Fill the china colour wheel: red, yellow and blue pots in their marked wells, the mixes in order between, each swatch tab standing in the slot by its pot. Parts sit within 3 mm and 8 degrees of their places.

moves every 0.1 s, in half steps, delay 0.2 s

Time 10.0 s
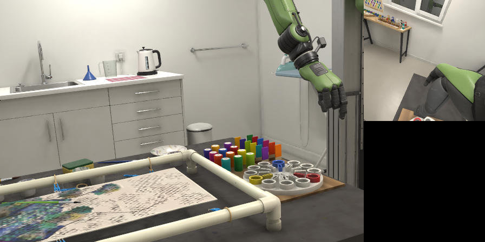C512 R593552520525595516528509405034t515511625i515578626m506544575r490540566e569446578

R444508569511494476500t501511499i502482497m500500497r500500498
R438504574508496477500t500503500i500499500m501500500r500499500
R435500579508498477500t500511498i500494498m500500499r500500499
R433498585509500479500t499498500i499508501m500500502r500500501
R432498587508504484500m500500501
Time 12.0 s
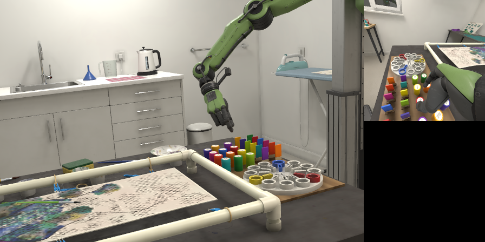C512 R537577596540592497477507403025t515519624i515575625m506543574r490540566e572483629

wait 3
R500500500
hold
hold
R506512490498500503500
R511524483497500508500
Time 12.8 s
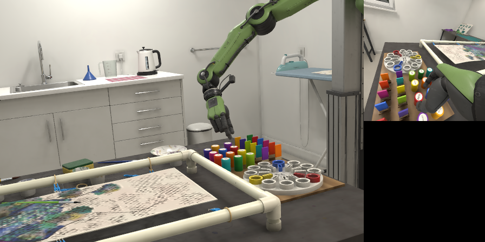C512 R536580596537593495473505404025t515519624i515575625m506543574r490540566e573486630

R511532486499502509500
R506530494501502510500
R503520499500502507500
hold
hold
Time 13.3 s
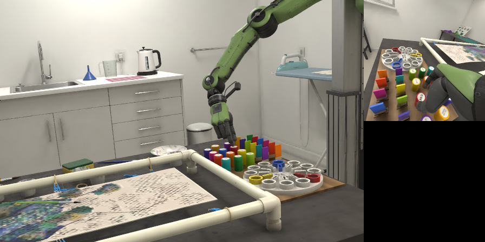C512 R538587594531595493471503404025t515519624i515575625m506543574r490540566e575489630

hold
R500512500500502504500t501505500i500496500
R502526501499504509500i500495500
R503528502499504509500t500505500i500495500
R503520499498504506500t500504500i500495500
R500510500t500504500i500495500
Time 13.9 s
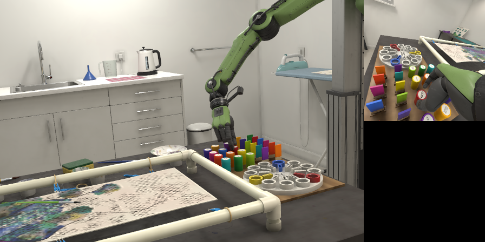C512 R538591594526596492469501405018t515523624i515570625m506543574r490540566e577492631

R500504500t500504500i500495500
Rt499500500i500499500
R500498500t500505499i500494499m500500499r500500499
R498480499503496495500t500510497i501490497m500500497r500500497
R495458492508492491500t501513497i502487496
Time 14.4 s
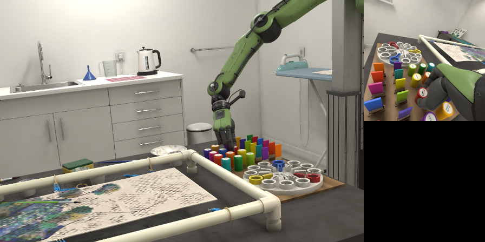C512 R538592594525597491468500405014t515526624i515567626m506543574r490540566e577493631

R501438472513490484500m500500497r500500497
R513432451516490479500t501513497i501487497m500500497r500500497
R530444427516492479500m500500497r500500497
R543462411515498484500m500500497r500500497
R550476404515504488500
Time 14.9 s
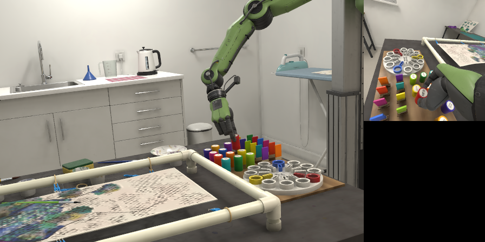C512 R540579585538592504476514404013t515527624i515565626m506544569r490540561e568477625

R555482404514506493500m500500497r500501497
R556488405511510498500
R556492405508512503500m500500497
R556496410503516507500r500501499
R557496415496518509500
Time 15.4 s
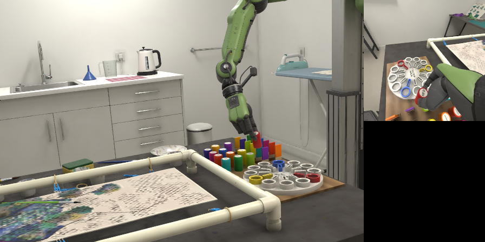C512 R555574560543589512471526408013t515527624i515565626m507544565r490541557e564465609

R552498427491520511500m500501499r500501499
R548498440488520511500
R545500453487522513500
R542500461484524514500
R539502466482528512500
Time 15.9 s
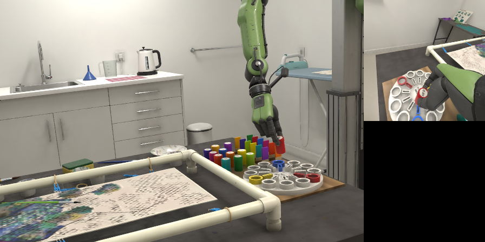C512 R568574542535594498453516413013t515527624i515565626m507545563r490543556e564465605

R538504467484530511500
R539506468484532511500
R539508466487532509500
R540514459488536507500
R536518454495536504500
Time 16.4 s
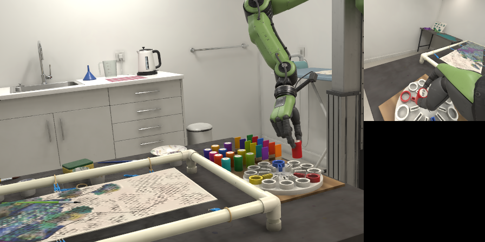C512 R577575532522595477430499429013t515527624i515565626m507545563r490543556e570483617

R530528460502536504500
R519532470508534503500
R510530480510526499500
R504522491509518501500
R500514500506510502500
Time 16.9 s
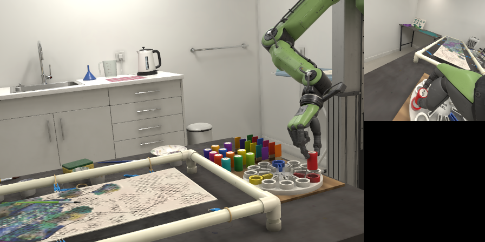C512 R584582523512596474412498453013t515527624i515565626m507545563r490543556e587509616

R499504502
hold
hold
R497502501499494502500
R496504502499488502500
R496506502497488501500
